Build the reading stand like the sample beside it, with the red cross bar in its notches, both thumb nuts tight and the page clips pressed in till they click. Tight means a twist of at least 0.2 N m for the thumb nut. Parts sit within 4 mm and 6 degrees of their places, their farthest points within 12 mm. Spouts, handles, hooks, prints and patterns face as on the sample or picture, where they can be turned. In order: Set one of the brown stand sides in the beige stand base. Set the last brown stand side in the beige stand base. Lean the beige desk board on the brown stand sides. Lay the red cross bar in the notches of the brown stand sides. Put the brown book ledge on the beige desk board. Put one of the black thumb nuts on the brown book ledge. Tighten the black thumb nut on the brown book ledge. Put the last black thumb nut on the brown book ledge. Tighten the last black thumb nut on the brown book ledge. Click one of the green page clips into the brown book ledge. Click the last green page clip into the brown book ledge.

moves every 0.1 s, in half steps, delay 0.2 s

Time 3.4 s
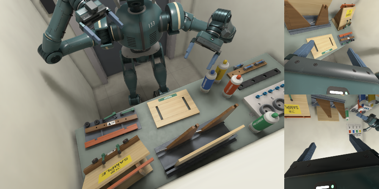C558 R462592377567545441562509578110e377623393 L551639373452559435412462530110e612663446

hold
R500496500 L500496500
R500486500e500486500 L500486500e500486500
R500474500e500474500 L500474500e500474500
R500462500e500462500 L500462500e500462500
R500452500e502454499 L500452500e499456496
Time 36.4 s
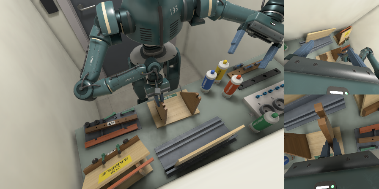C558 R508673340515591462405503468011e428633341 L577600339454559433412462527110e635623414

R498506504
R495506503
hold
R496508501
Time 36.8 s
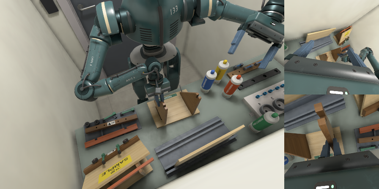C558 R508673340515591462405502468011e428633341 L577600339454559433412462527110e635623414

R497510500
R500514500
R501518502
hold
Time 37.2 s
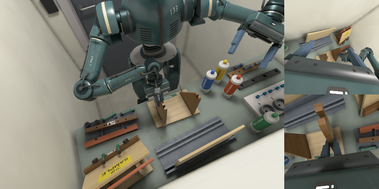C558 R508673340515591463405503469011e427633341 L577600339454559433412462527110e635623414

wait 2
R498514501
R498508501
R498500501
R498492501
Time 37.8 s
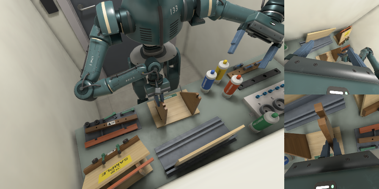C558 R508673340515591462405503469011e428633341 L577600339454559433412462527110e635623414

R498486501
R500484500
hold
hold
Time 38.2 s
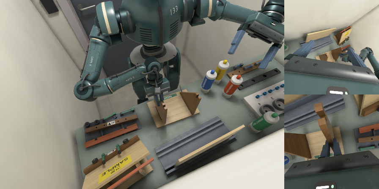C558 R507672340515592463405502469011e428632341 L577600339454559433412462527110e635623414

hold
R500506500
R500512500
R500516500
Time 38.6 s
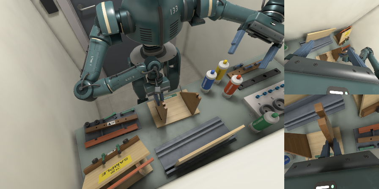C558 R508672340515592463405503468011e428632341 L577600339454559433412462527110e635623414

R500516500
R500514500
R500512500499500498500
hold
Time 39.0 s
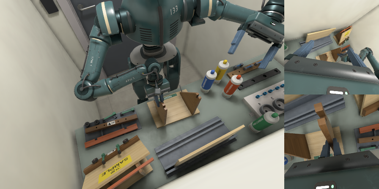C558 R508675340515591462405502469011e428634341 L577600339454559433412462527110e635623414

hold
hold
R502506499
R502514499
R502518499e498500501
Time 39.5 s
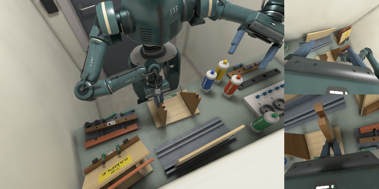C558 R507676340515591462405502469011e427635342 L577600339454559433412462527110e635623414

R502520496500500500500
R502524496
R501530494
R501532494
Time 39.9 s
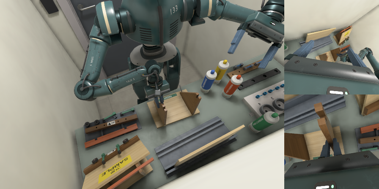C558 R508677340514591462405502469011e427634342 L576600339454559433412462527110e635623414

R501530494
R500518497
R500506500
R498502501
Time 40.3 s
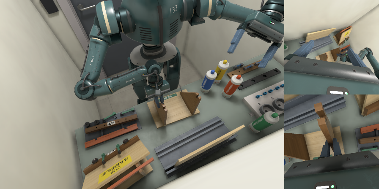C558 R508677340515591461405502469011e427634342 L576600339454559433412462527110e635623414

hold
hold
hold
R500504500502500499514 L497510492500502500460
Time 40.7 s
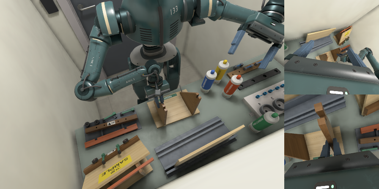C558 R508677340515591461405502468011e427635342 L577600339454559433412462527110e635623414

R500502500 L491522484500504497460
R498488504 L484536470502510489460
R495474511 L478544462503516481460
R494460516 L475552454503522476460
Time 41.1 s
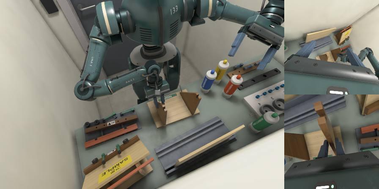C558 R508677340515591462405503468025e427634342 L575603336454560434412463529093e634625411

R493452522 L474554452503524473460
R491452516e508476490 L474554450503526473460
R486460505e495464489 L473552448503528473500
R472464481e468450496 L475552447504528475500
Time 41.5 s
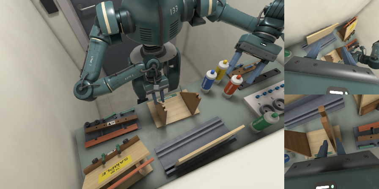C558 R506669344516591462405503468025e428631340 L570614327456570444412478542057e628627399

R456466458498502501500e439450506 L478552447506528477500
R442464435496502501500e422456521 L478550447504530478500
R437462420490502500500 L479550446504530478500
R437460407487500499500 L480550443505530479500
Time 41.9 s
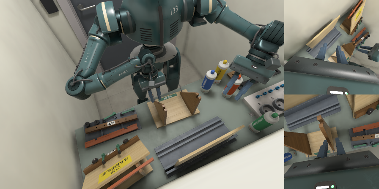C558 R499661338515591461405502469025e417621341 L565625316458579456420491560030e621627388

R444460403487500499500 L480550443506530481500
R450462401487502499500 L483550444505532482500
R456464399487502499500 L485550444505532482500
R462466400487502499500 L487548443506532484500
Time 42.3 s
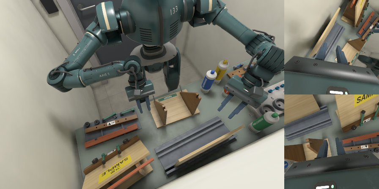C558 R487652319516587453405500469025e403616348 L560636304462587469435499576030e612626377

R468470410487500499500 L487546446504530485500
R477478433 L489544454502522489500
R486484459 L492538464503514493500
R493492483 L494530477
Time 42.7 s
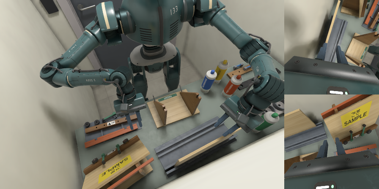C558 R479646299516582445405498470025e400613351 L558646293466592480454502589030e601623368

L492524489
R500500500 L495516496
L497506500
hold
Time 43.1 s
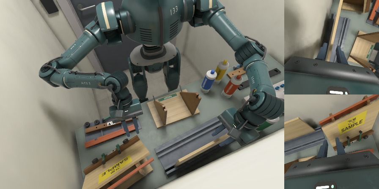C558 R478644295516582445405498470025e400613351 L556652289467593483458501591030e598623366

hold
L496512501500502500500
L491528501
L487542499
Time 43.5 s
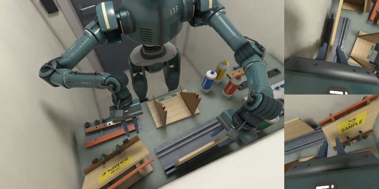C558 R478644295516582445405498470025e400613351 L556653289467593483458502591030e598624366

L485546493
L485540493
L489528495
L493516497
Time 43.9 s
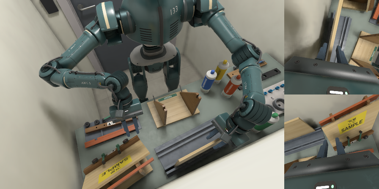C558 R478644295516582445405498470025e400613351 L553662288467593483458502591030e596627366

hold
L500500500
L501500502500500500469
hold
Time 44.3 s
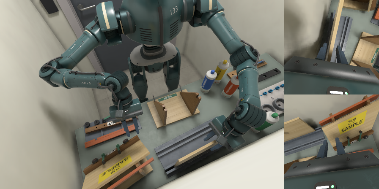C558 R478644295516582445405498470025e400613351 L552664287467593483459502591030e595628366

L500500500
hold
hold
hold
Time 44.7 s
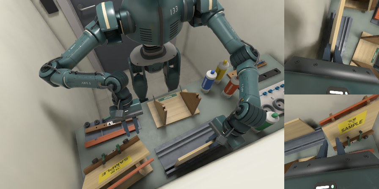C558 R478644295516582445405498470025e400613351 L552664288466593483458501591009e595628366

L500498500
L500490500
L500476500
L500456500
L500440500
L498430501
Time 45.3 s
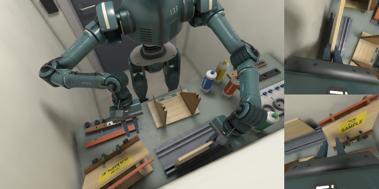C558 R478644295516582445405498470025e400613351 L552662288467593483458501591008e595627366

L498432501
L501448502
L501468502
L500486500
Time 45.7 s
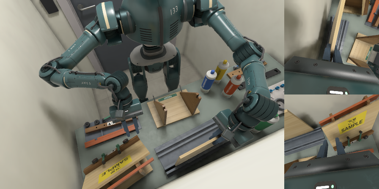C558 R478644295516582445405498470025e400613351 L552648288467593483459502591008e595619364

L500494500
hold
hold
L496488505
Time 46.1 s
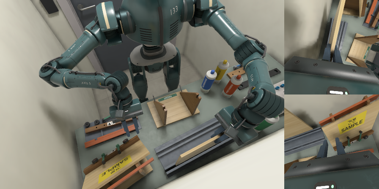C558 R478644295516582445405498470025e400613351 L552645288466593483459501591008e595619364

L492472510
L484446523
L478428535e504480499
L473416548e504480499
L470412555e510466500
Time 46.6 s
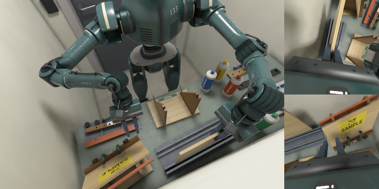C558 R478644295516582445405498470025e400613351 L550638291467593483458501591008e596616364

L469414563503502500500e521446505
L469418571507502503500e529430509
L467428582515502507500e528428515
L463436590521504509500e524436517
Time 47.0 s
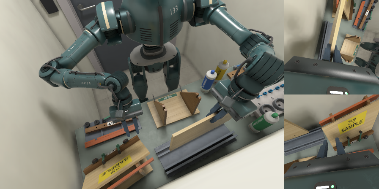C558 R478644295516582445405498470025e400613351 L543620303466593484459500591008e600606365

L461454598525504512500e523452518
L462470602525504512500e520478515
L463498607526504509500e522510514
L464522606526506509500e520528511
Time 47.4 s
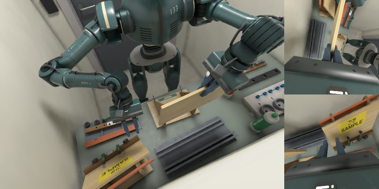C558 R478644295516582445405498470025e400613351 L535608322460591498461484591008e605596368

L466548597527506510500
L470566587527504510500
L474580574527504510500
L477588565526506509500
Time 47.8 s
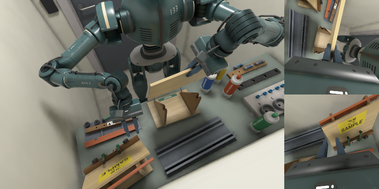C558 R478644295516582445405498470025e400613351 L528614342454587516466466588008e609604371

L479594554527506508500
L482598544526504509500
L486602532519504506500
L491602521512502504500
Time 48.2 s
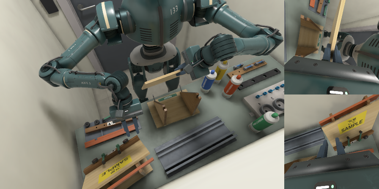C558 R478644295516582445405498470025e400613351 L523633355450580533472449581008e611619374

L496588505507502503500
L500570490
L505546479
L507526478
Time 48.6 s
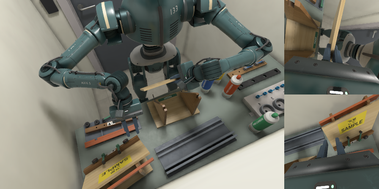C558 R478644295516582445405498470025e400613351 L522653358448576539475442578008e611629378

L505510487
hold
hold
hold
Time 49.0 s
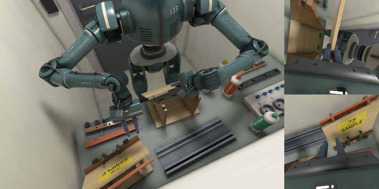C558 R478644295516582445405498470025e400613351 L523659355448576539475442578008e610631378

L501500494503498500500
L502502489
L502506486501498502500
L502506486
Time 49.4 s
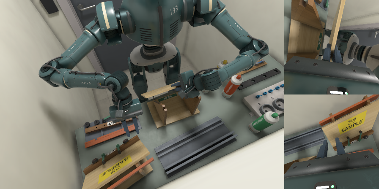C558 R478644295516582445405498470025e400613351 L523659354448575539474442577008e610631378

L504506488
L503506490
hold
hold
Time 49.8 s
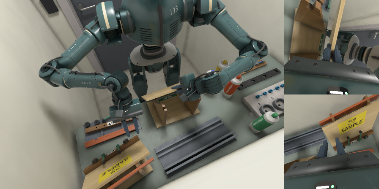C558 R478644295516582445405498470025e400613351 L523661351447575539474442577008e610631378

hold
L500498500
hold
L500500497
L503504493
L504510485
